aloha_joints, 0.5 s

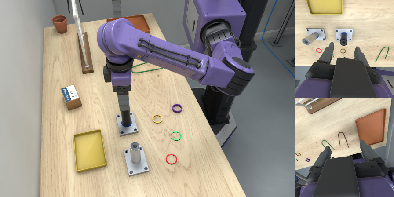R joints 141 -8 67 55 105 122 -166, 453 85 191, 0 0 -100, 0 -100 0, 94. L joints 157 71 46 83 46 149 127, 440 502 136, -1 0 -100, 0 -100 0, 66. Torso joints 547. Base. Camera 410 998 691, -5 -66 -75, -100 8 0
[2.738, 1.240, 0.802, 1.452, 0.797, 2.592, 2.215, 0.70, 2.457, -0.139, 1.161, 0.959, 1.828, 2.138, -2.897, 1.00, 0.547, 0.000, 0.000, 0.000]

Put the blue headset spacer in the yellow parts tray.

[2.570, 1.443, 0.854, 1.644, 0.845, 2.327, 2.459, 0.70, 2.457, -0.138, 1.161, 0.960, 1.828, 2.137, -2.897, 1.00, 0.547, 0.000, 0.000, 0.000]
